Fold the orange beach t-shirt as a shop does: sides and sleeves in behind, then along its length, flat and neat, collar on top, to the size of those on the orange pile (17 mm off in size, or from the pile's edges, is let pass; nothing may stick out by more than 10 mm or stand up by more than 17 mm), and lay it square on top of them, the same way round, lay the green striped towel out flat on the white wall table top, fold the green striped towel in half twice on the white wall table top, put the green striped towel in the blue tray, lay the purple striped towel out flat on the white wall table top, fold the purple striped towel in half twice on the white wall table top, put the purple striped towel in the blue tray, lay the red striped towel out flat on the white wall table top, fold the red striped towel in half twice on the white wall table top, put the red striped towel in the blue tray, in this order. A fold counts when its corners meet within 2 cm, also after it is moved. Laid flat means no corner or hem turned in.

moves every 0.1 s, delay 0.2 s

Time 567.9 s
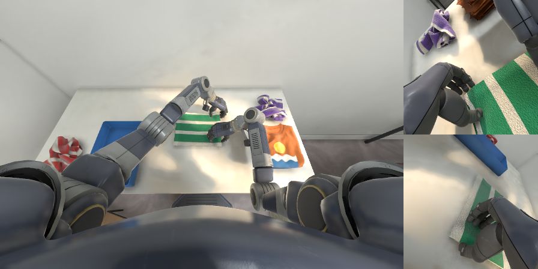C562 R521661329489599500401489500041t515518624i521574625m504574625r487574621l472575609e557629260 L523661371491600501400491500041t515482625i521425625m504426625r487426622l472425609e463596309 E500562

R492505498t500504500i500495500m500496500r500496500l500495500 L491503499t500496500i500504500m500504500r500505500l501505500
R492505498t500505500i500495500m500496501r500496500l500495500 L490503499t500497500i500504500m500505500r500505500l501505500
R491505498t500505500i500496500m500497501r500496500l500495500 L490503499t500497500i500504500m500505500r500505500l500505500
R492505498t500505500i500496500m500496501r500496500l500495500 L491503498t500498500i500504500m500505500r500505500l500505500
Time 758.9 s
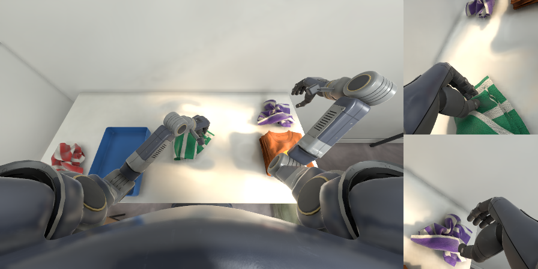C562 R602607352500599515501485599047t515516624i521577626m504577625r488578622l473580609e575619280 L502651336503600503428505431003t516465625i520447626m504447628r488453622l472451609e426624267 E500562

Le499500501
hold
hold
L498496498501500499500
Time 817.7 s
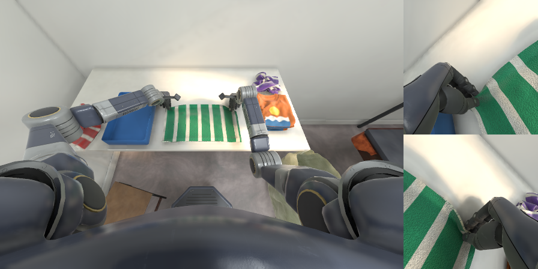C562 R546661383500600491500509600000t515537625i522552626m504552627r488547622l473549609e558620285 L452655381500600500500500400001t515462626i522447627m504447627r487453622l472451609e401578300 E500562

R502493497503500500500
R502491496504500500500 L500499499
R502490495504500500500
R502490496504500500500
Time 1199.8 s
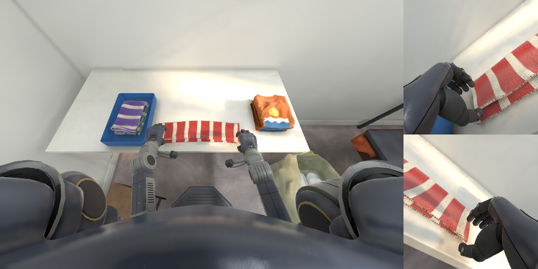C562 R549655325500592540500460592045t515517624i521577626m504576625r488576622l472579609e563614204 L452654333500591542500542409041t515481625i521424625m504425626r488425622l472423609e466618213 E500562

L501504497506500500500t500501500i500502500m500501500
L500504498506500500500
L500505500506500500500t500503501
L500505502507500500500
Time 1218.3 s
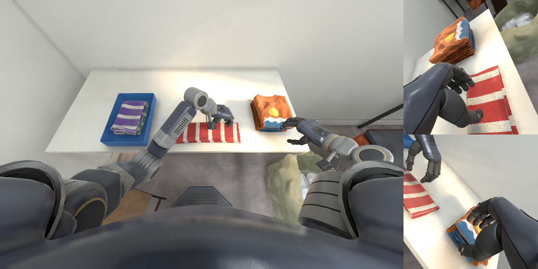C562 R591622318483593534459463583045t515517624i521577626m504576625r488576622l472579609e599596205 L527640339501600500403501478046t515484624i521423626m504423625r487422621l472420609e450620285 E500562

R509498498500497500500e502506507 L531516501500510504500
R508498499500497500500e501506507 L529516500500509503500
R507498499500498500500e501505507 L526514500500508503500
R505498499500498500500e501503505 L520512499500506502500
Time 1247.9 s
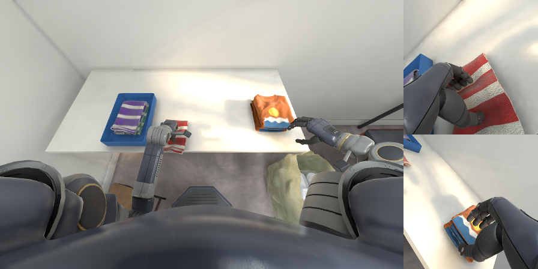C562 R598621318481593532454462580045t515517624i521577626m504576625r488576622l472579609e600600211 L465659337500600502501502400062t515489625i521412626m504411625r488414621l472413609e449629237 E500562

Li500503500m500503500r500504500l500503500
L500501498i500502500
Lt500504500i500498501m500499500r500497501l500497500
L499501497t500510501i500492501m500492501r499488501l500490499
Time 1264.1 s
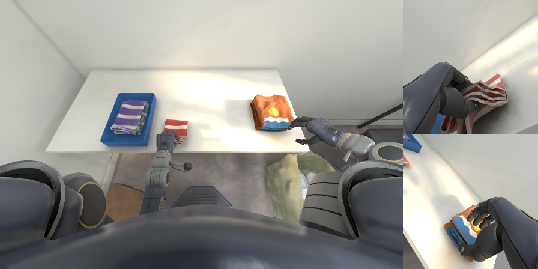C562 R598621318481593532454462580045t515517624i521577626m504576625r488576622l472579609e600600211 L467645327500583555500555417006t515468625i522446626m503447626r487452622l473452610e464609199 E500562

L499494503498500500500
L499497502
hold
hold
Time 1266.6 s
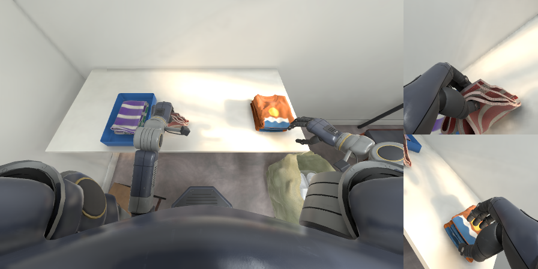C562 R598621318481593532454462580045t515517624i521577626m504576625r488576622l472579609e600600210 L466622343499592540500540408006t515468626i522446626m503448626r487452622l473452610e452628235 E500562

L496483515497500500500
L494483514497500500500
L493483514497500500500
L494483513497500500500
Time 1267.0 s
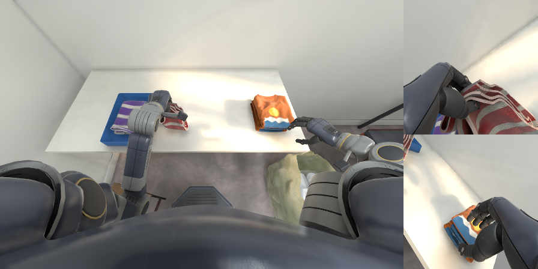C562 R598621318481593532454462580045t515517624i521577626m504576625r488576622l472579609e600600210 L465615350500593536500536407006t515468626i522446626m503448626r487452622l473452610e441629254 E500562

L493484513
L492483513498500500500
L490483512
L489483512498500499500
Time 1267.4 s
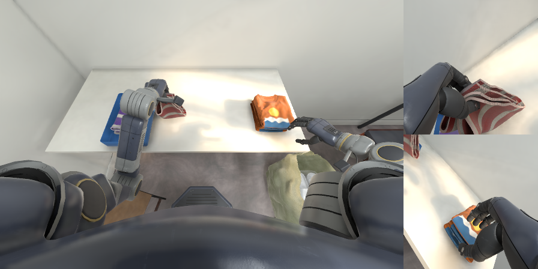C562 R598621318481593532454462580045t515517624i521577626m504576625r488576622l472579609e600600210 L462608356500595532500532405006t515468626i522447626m503448626r487452622l473452610e433625270 E500562

L487483512
L486483512499500500500
L484485512498500500500
L484487512
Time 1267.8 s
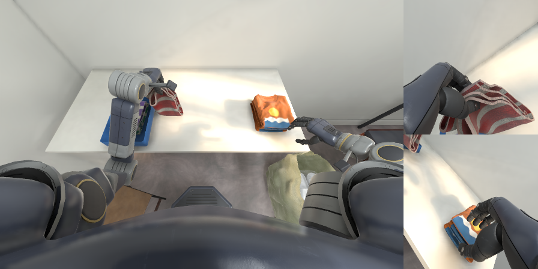C562 R598621318481593532454462580045t515517624i521577626m504576625r488576622l472579609e600600210 L458601362500596529500529404006t515468626i522447626m503448626r487452622l473452610e429619281 E500562

L484488511499499500500
L483490510
L483492510499500500500
L483494510e490490506
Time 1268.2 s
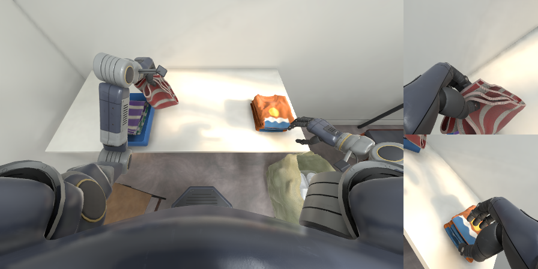C562 R598621318481593532454462580045t515517624i521577626m504576625r488576622l472579609e600600210 L451595367500596527501527404005t515468626i522447626m503448626r487452622l473452610e425614288 E500562

L482495510499500500500
L481496510
L481496510499500500500
L479496510
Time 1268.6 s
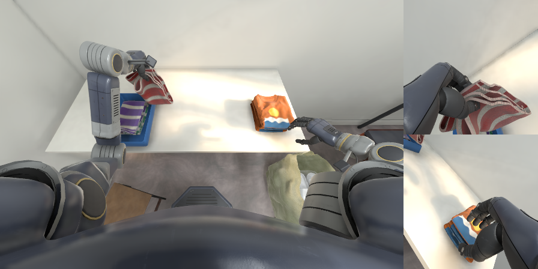C562 R598621318481593532454462580045t515517624i521577626m504576625r488576622l472579609e600600210 L444593372500597525500525403005t515468626i522447626m503448626r487452622l473452610e421610290 E500562

L479497509i498513495
L479497508499500500500
L478497508
L478497508
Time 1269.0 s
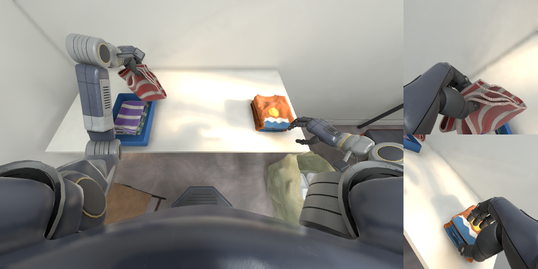C562 R598621318481593532454462580045t515517624i521577626m504576625r488576622l472579609e600600210 L435591377500597524500524403005t515468626i522447626m503448626r487452622l473452610e418607292 E500562

L478498508
L479499507
L479499507499500500500
L479501506
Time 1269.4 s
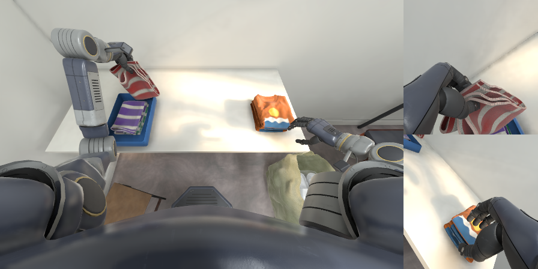C562 R598621318481593532454462580045t515517624i521577626m504576625r488576622l472579609e600600210 L426591381500597523500523403005t515468626i522447626m503448626r487452622l473452610e415604293 E500562

L479502506
L479503506
L480505505
L480506505
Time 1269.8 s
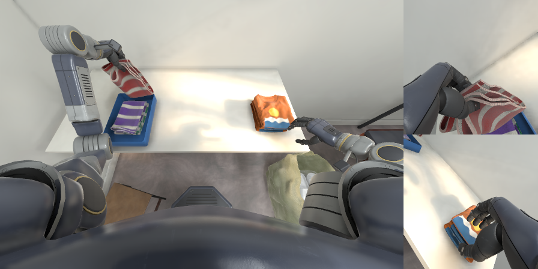C562 R598621318481593532454463580045t515517624i521577626m504576625r488576622l472579609e600600210 L417591384500598522500522402005t515468626i522447626m503448626r487452622l473452610e413602294 E500562

L479506505499499500500
L480506504
L483506503
L487506502
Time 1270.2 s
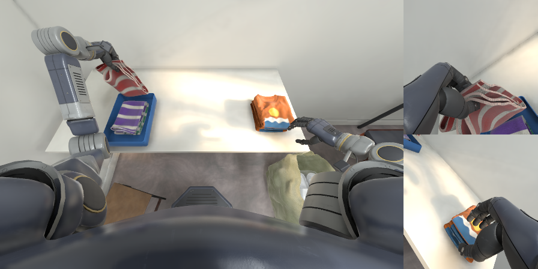C562 R598621318481593532454463580045t515517624i521577626m504576625r488576622l472579609e600600210 L408594387500598521501521402005t515468626i522447626m503448626r487452622l473452610e411601293 E500562

L491504501
hold
L498499499
Le496498499
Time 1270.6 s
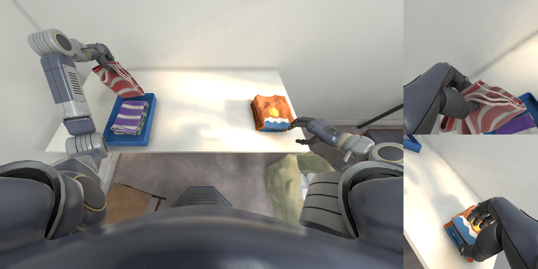C562 R598621318481593532454463580045t515517624i521577626m504576625r488576622l472579609e600600210 L402597389500598521501521402005t515468626i522447626m503448626r487452622l473452610e410600293 E500562

hold
hold
L501499499
hold
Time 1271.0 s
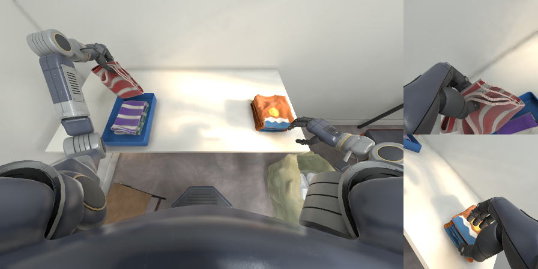C562 R598621318481593532454463580045t515517624i521577626m504576625r488576622l472579609e600600210 L401597389500598521501521402005t515468626i522447626m503448626r487452622l473452610e409600292 E500562

L501499498
L502499498
hold
L500499499
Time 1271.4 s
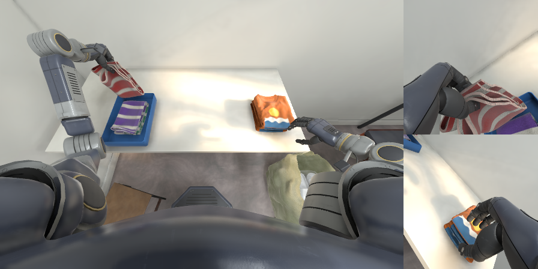C562 R598621318481593532454463580045t515517624i521577626m504576625r488576622l472579609e600600210 L401597389500598521501521402005t515468626i522447626m503448626r487452622l473452610e409600292 E500562

hold
hold
hold
hold
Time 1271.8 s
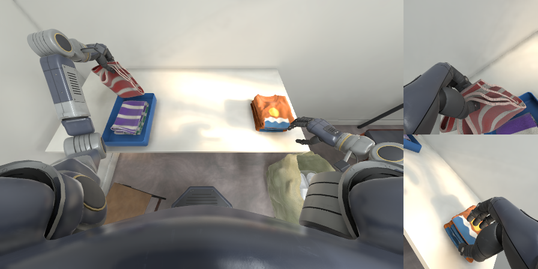C562 R598621318481593532454463580045t515517624i521577626m504576625r488576622l472579609e600600210 L402597389500598521501521402005t515468626i522447626m503448626r487452622l473452610e409600292 E500562

hold
hold
hold
hold
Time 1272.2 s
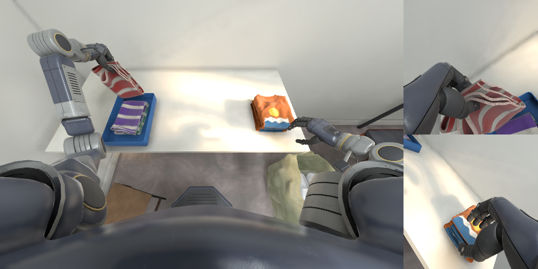C562 R598621318481593532454463580045t515517624i521577626m504576625r488576622l472579609e600600210 L402597389500598521501521402005t515468626i522447626m503448626r487452622l473452610e409600292 E500562

hold
hold
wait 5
L500502500
L499505502
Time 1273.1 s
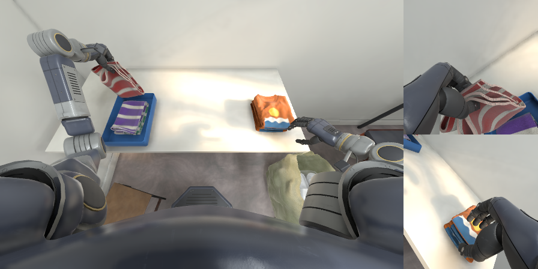C562 R598621318481593532454463580045t515517624i521577626m504576625r488576622l472579609e600600210 L402597389500598521501521402005t515468626i522447626m503448626r487452622l473452610e409600292 E500562

L498509502
L498511502
L498513500
L499513497
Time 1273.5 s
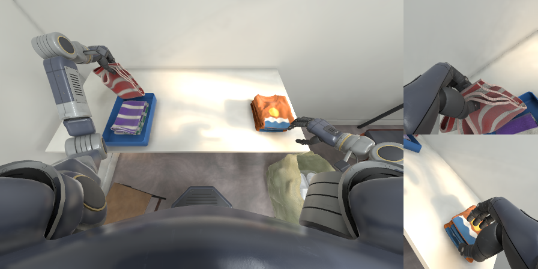C562 R598621318481593532454463580045t515517624i521577626m504576625r488576622l472579609e600600210 L401600390500598521501521402005t515468626i522447626m503448626r487452622l473452610e409601292 E500562

L499512492501500500500
L500511488502500500500
L500509485502500500500
L499507484502500500500
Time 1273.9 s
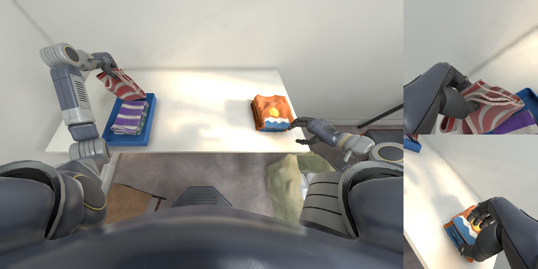C562 R598621318481593532454463580045t515517624i521577626m504576625r488576622l472579609e600600210 L401605388500598522501522402005t515468626i522447626m503448626r487452622l473452610e411604289 E500562

L499507484502500500500
L500507484502500500500
L500507484
L500507484501500500500
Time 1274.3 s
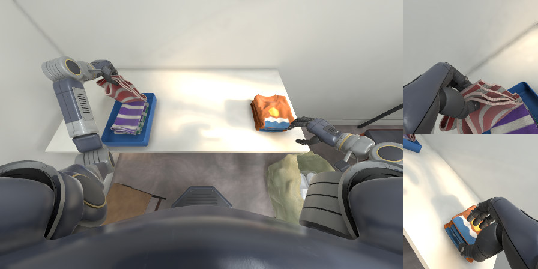C562 R598621318481593532454463580045t515517624i521577626m504576625r488576622l472579609e600600210 L401609382500597525501525403005t515468626i522447626m503448626r487452622l473452610e413610283 E500562

L500507484
L500507484501500500500
L500508484
L500508485
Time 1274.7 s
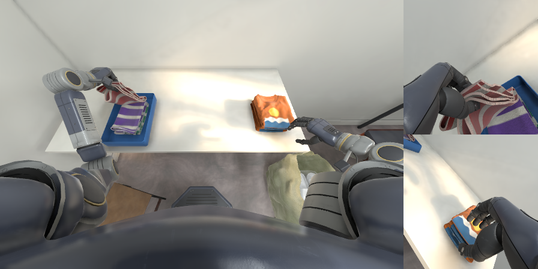C562 R598621318481593532454463580045t515517624i521577626m504576625r488576622l472579609e600600210 L401612375500596527501527404005t515468626i522447626m503448626r487452622l473452610e415615277 E500562

L500508485501501500500
L500508485
L500509486501500500500
L500509486
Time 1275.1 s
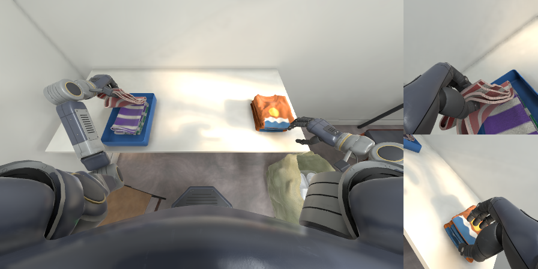C562 R598621318481593532454463580045t515517624i521577626m504576625r488576622l472579609e600600210 L401616369500596529500529404005t515468626i522447626m503448626r487452622l473452610e419619271 E500562

L499509486501500500500
L499510487
L500511487501500500500
L500511486
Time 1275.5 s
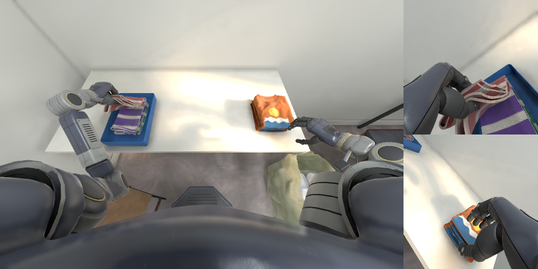C562 R598621318481593532454463580045t515517624i521577626m504576625r488576622l472579609e600600210 L401621363500595530500530405005t515468626i522446626m503448626r487452622l473452610e423623266 E500562

L500511487501500500500
L500511488
L500512488501500500500
L499512488
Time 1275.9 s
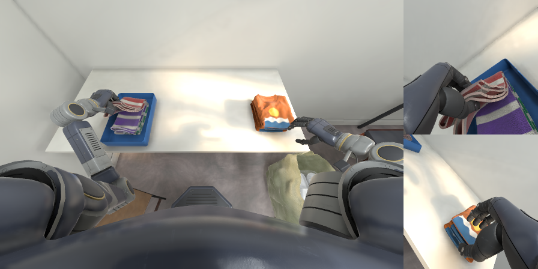C562 R598621318481593532454463580045t515517624i521577626m504576625r488576622l472579609e600600210 L401626358500595532500532405005t515468626i522446626m503448626r487452622l473452610e428626260 E500562

L499512489
L500513490501500500500
L500513490
L500514490
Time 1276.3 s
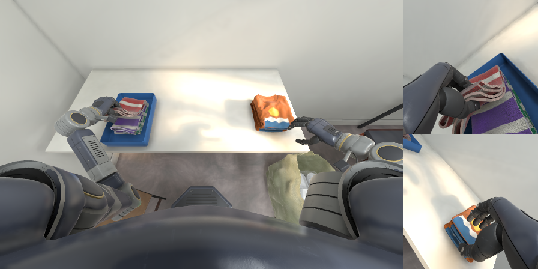C562 R598621318481593532454463580045t515517624i521577626m504576625r488576622l472579609e600600210 L401631354500595533500533405005t515468626i522446626m503448626r487452622l473452610e434628256 E500562

L500514491501499499500
L500514492
L499513492501500500500
L499512493
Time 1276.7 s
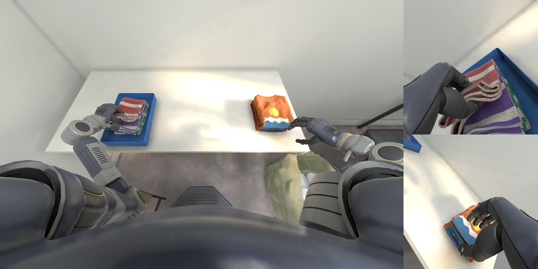C562 R598621318481593532454463580045t515517624i521577626m504576625r488576622l472579609e600600210 L401637350500594534501534406005t515468626i522446626m503448626r487452622l473452610e439629252 E500562

L500509495501500500500
L500506496
L499503497501500500500
hold
